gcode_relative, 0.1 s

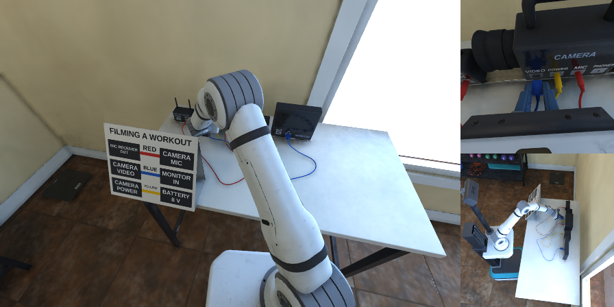R 719 288 899, 75 -11 -66, -15 -99 0, 19. Base. Camera 2 155 1520, 66 4 -75, 6 -100 0

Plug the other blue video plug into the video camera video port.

G91 G1 X2.8 Y-0.4 Z0.1 A0.0 B0.0 C0.0 S0.0
